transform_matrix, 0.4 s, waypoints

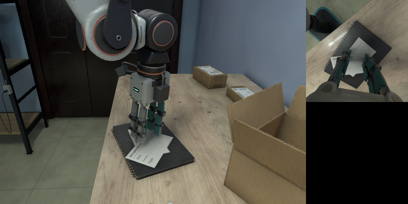R 174 -485 45, 7 4 -100, 52 -85 0, 44. Camera -274 -381 356, 86 -23 -45, -25 -97 2
matrix: 0.851 0.521 0.066 0.174 0.519 -0.854 0.040 -0.485 0.077 0.000 -0.997 0.045; gripper: 0.044

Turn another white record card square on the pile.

matrix: 0.823 0.565 0.063 0.176 0.563 -0.825 0.044 -0.483 0.077 -0.001 -0.997 0.035
